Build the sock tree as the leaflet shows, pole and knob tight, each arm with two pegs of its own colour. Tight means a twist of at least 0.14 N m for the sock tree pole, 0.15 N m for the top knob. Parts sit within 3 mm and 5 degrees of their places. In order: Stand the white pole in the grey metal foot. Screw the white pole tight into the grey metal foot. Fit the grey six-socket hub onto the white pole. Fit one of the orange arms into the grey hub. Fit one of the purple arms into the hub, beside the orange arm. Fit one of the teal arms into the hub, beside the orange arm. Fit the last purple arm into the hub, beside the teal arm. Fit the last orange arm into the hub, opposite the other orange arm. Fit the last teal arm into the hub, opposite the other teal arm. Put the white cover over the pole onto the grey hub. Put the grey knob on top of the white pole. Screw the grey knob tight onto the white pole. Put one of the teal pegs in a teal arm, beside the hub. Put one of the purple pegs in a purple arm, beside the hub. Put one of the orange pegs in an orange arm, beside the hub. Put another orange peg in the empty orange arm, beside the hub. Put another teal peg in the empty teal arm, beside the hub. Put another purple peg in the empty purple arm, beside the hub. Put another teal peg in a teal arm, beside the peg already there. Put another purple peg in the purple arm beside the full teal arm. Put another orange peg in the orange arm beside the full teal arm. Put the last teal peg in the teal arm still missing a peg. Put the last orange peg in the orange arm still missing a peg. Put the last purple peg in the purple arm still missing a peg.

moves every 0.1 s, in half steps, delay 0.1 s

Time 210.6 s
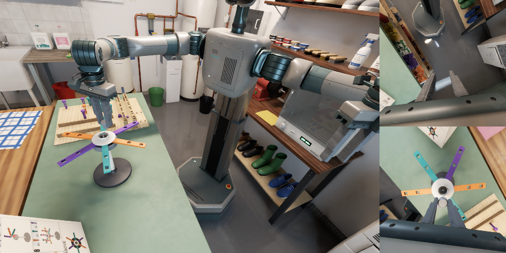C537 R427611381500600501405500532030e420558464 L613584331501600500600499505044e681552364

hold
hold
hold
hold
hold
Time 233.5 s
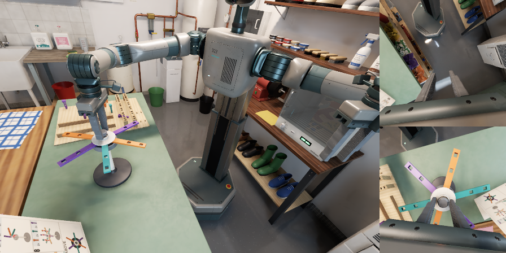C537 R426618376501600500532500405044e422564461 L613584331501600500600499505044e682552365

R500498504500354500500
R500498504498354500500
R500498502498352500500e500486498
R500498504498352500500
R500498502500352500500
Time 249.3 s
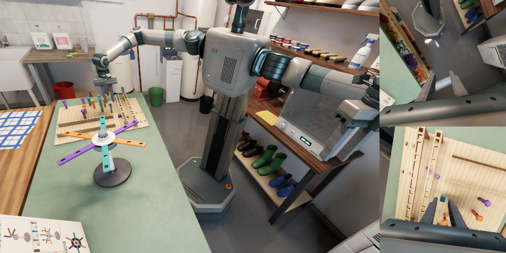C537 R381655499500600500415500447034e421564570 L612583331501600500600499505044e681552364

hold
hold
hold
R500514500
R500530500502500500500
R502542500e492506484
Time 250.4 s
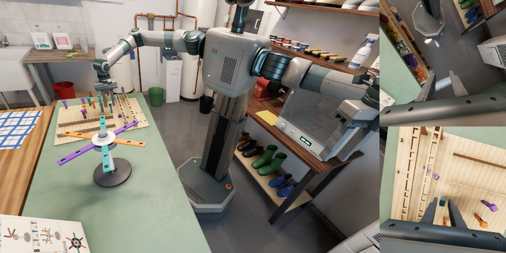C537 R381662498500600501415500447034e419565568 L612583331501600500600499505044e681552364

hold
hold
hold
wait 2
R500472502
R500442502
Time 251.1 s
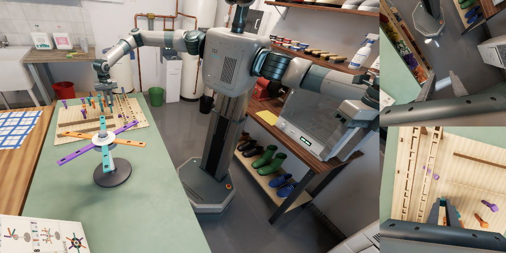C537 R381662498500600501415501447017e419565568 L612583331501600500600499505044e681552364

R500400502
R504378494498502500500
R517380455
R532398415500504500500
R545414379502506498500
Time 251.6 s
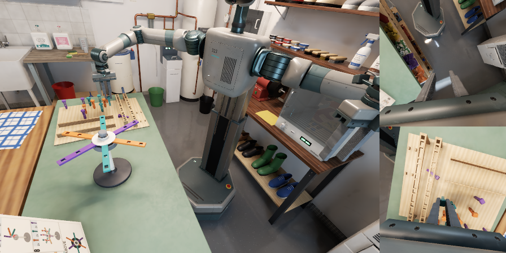C537 R382643495500600499415500447017e419561569 L612583331501600500600499505044e681552364

R550420360e453506399
R552418354500506500500e453498387
R552418356500506500500
R552416358500506500500
R554418358500506500500
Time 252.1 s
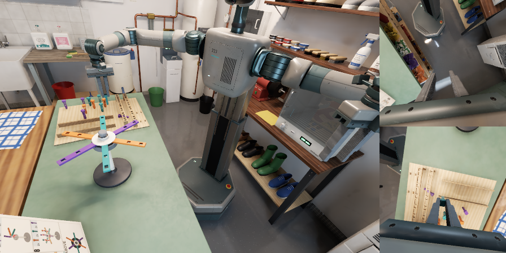C537 R391627467500600500413500451017e410562547 L612584331501600500600499505044e681552364

R554418356500506500500
R552420354500506500500
R552424354500506500500
R554428352e494470346 Le498498498
R556438350498506500500
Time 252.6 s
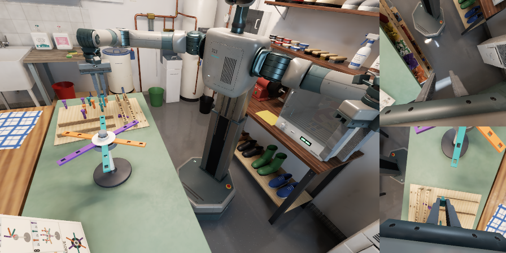C537 R402610435501600501411501455017e406558518 L612584331501600500600499505044e681552364

R556448348498506502500
R556468346498506502500
R554486352498506502500
R543508383
R530522421498504500500
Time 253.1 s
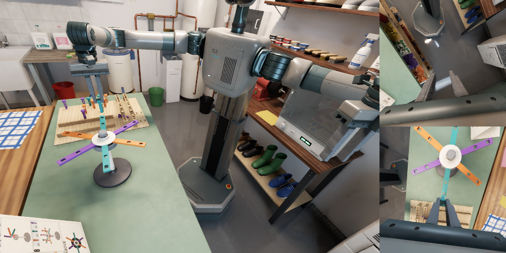C537 R412603407500600501409501458017e410555487 L613584331501600500600499505044e681552365

R515524462
hold
hold
hold
hold
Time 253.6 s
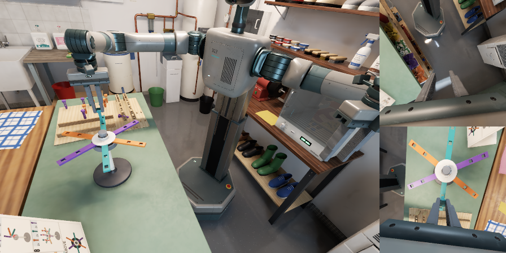C537 R415607399500600500409500460017e412556483 L612583331501600500600499505044e682552365

hold
hold
R500498504
hold
hold
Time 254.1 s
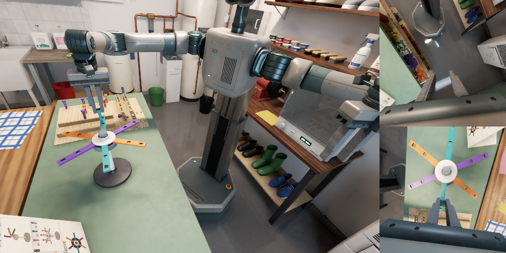C537 R415607399500600500409500459017e412556482 L613584331501600500600499505044e682552365

hold
R502506504
R502514506500498502500
R502522506
R500520506
R500514506498500500500
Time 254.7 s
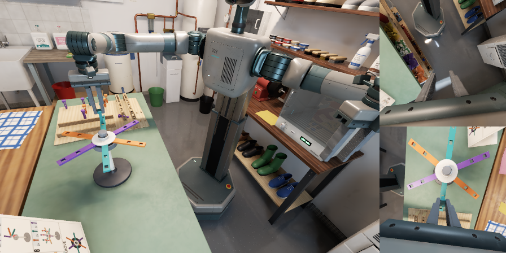C537 R415609399500600500409500459017e412558483 L613584331501600500600499505044e682552365

hold
hold
hold
hold
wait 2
R498498504e500492498
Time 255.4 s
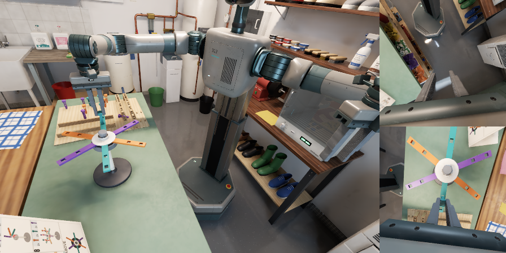C537 R415610399500600499409500459017e411558484 L613584331501600500600499505044e682552365

Le496500496
hold
R500498504
hold
hold
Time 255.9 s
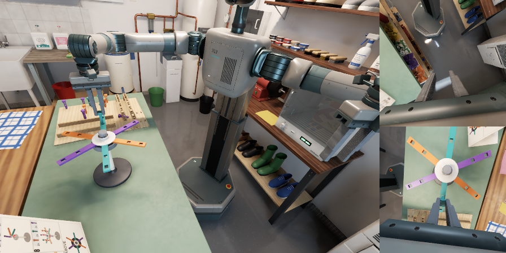C537 R415610400500600499409500459017e411557484 L613584331501600500600499505044e681552364

R500510504
R500522504
R500534504
R500538504
R500540504
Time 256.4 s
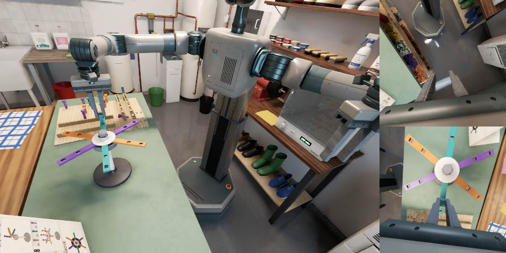C537 R415615400500600499409500459017e411559484 L613584331501600500600499505044e681552364

R498538504
R500538504
R500536504
R500524504
hold
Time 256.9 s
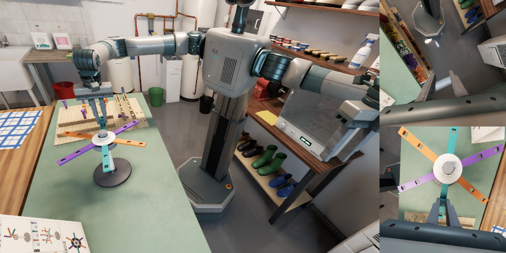C537 R415622399500600499409500459017e411564485 L613584331501600500600499505044e681552364

hold
hold
R500500504500500500515
hold
hold
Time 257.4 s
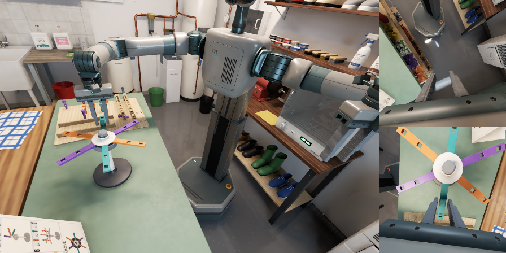C537 R415623400500600500409500459032e411564485 L613584331501600500600499505044e681552364

hold
R500484504
R500456504
R485444518500494500500
R459452547500484500500
R430482580500474500500
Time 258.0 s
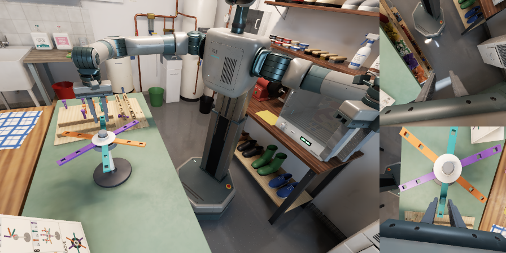C537 R414617401500600499409499458032e410561487 L613584331501600500600499505044e681552365

R407514607500468500500
R393538621500468500500e479510607
R388548625500468500500
R388552625500468500503
R390554625500466500500
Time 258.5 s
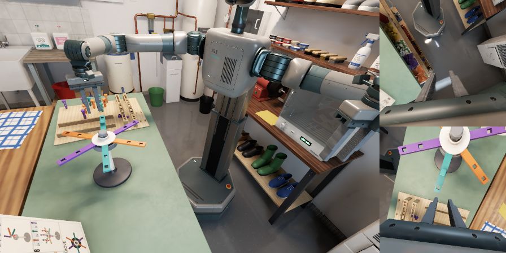C537 R395621421500600499420499439032e407563508 L612583331501600500600499505044e681552364

R390554625500466500500
R390552625500468500500
R388554627502468500500e504512572
R388554627502468502500e506508566
R388554627500466502500e506504558
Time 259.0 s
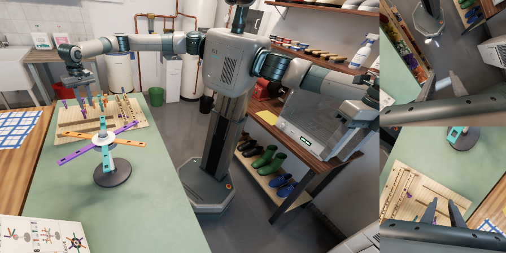C537 R370634449501600500438500421035e407566526 L612583331501600500600499505044e681552364

R390554625500466502500
R393556621500466502500
R399564613500468502500
R421570590500474502500
R450574557
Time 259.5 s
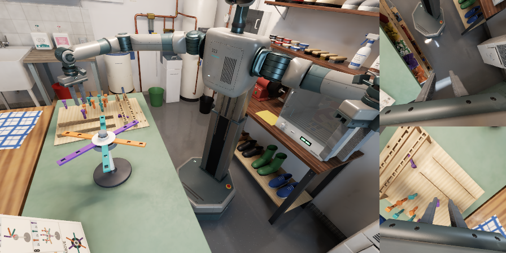C537 R351644470501600500456500410035e408569533 L612583331501600500600499505044e682552365

R477562527500492502500
R494538508
hold
hold
hold
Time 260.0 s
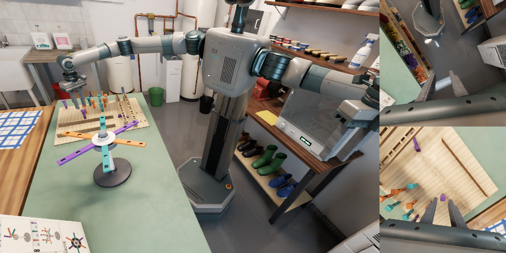C537 R346654475500600500461500408035e408572532 L612583331501600500600499505044e681552364

hold
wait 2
R504498500
R504498498
R504498500
hold
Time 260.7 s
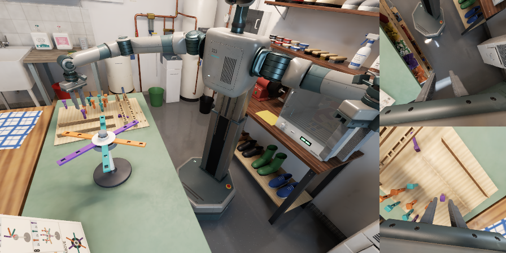C537 R346654475500600500461500408035e408572532 L612583331501600500600499505044e681552364

hold
hold
R502514502500488500500
R504530500500478500500
R504544500500478500500
R504544502
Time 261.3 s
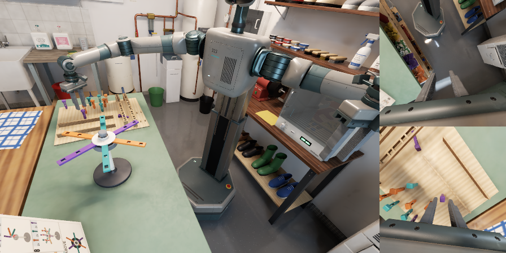C537 R347657475500600500467500406035e409574531 L612583331501600500600499505044e681552364

R502532502500494500500
hold
R502504502
R502498502500500500474
hold
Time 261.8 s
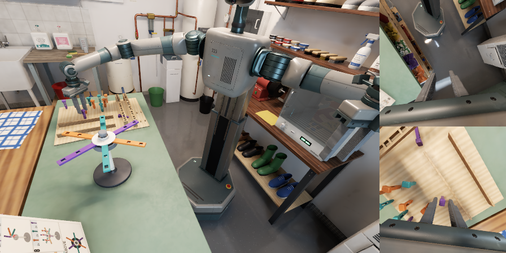C537 R347662475500600500471500404034e409576530 L612583331501600500600499505044e681552364

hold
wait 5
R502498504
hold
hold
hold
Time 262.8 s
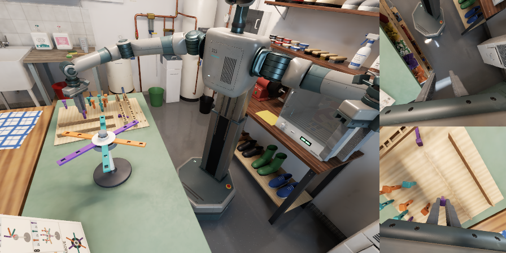C537 R347662475500600500471500404017e409576530 L612583331501600500600499505044e681552364

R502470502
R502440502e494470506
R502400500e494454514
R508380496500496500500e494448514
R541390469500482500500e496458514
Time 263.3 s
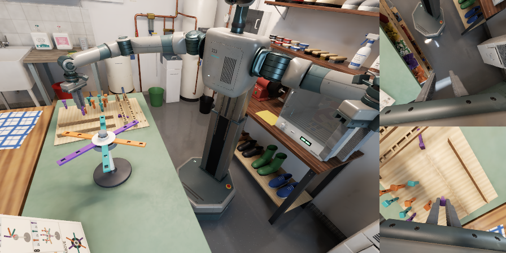C537 R347650475500600500471500404018e408570533 L612583331501600500600499505044e681552364

R578412440500468500500e496470506
R610434413500458498500e496476494
R623440400500454498500
R627444398500454498500
R629444398500454498500
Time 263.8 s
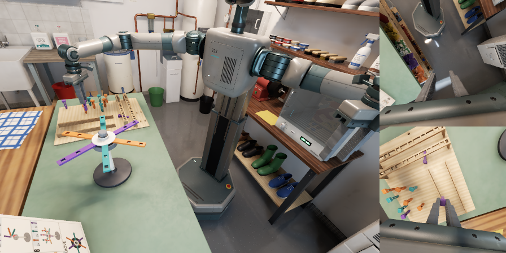C537 R366635459499600500497500400017e408565534 L612584331501600500600499505044e681552364

R629444396500454498500
R629444396500452498500
R629444396500452498500e492484420
R629444396500452498500
R629444396500454498500
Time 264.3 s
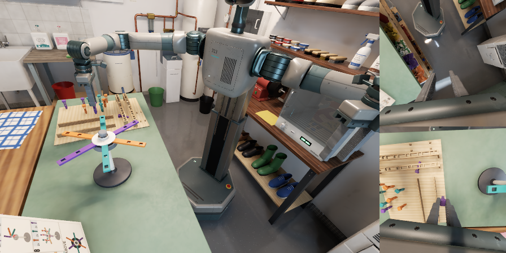C537 R391624438500600500529500404017e406562522 L612584331501600500600499505044e681552364

R629444398500454498500
R629444398500454498500
R627444398500452500500
R627444398500452500500e517470379
R627442398500452500500
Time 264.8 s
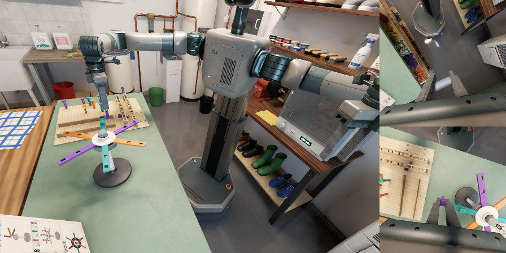C537 R419612414500600500561501421017e407558500 L612583331501600500600499505044e681552364

R625444400500454498500
R619452407500456498500
R596474425498462498500
R567496448498472500500
R535506475498484500500
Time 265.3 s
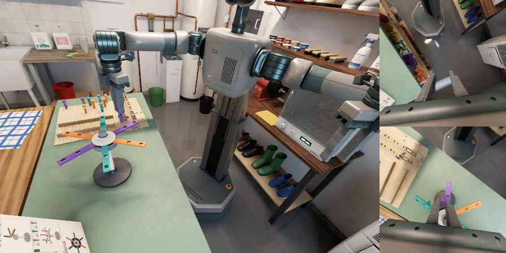C537 R439605398500600501579500439017e413554478 L613584330501600500600499505044e681552364

hold
hold
R502500502
hold
hold
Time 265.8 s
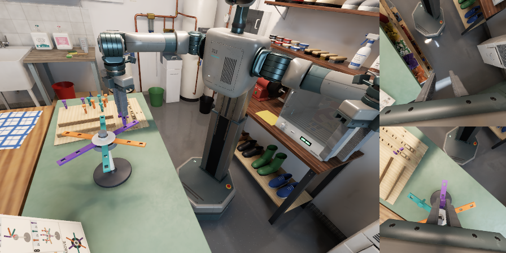C537 R441606397500600500581500441017e414555476 L613584331501600500600499505044e681552364

hold
hold
R496498506
hold
hold
hold
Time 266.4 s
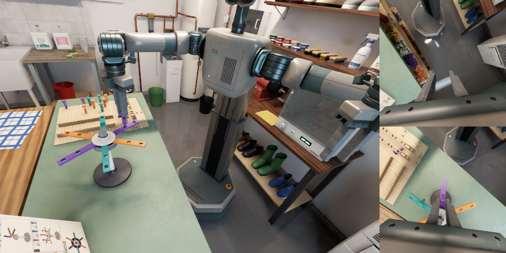C537 R440606397500600500581500441017e414555477 L613584331501600500600499505044e681552364

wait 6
R500508504
R502518504498498498500
R502524504
R500522504
R500514504
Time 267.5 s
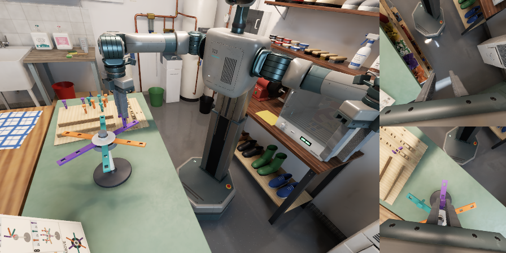C537 R441609397501600500581499442017e414557477 L613584331501600500600499505044e681552364

hold
hold
hold
R500510504
R500524504
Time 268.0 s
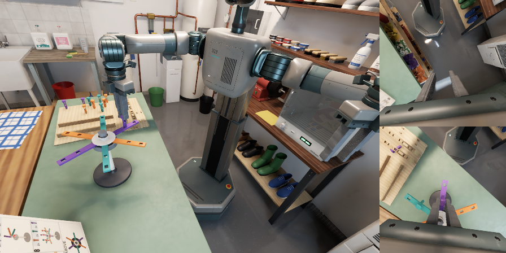C537 R441611397501600499582499442017e414557477 L613584331501600500600499505044e681552364

R498534504
R500538504
R500538504
R500538504
R500538504
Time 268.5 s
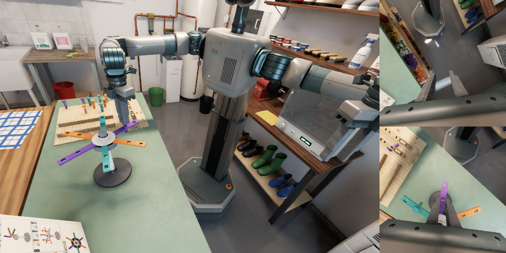C537 R441619397501600499582499442017e414562478 L613584331501600500600499505044e681552364

R500536504
R500524502
hold
hold
hold
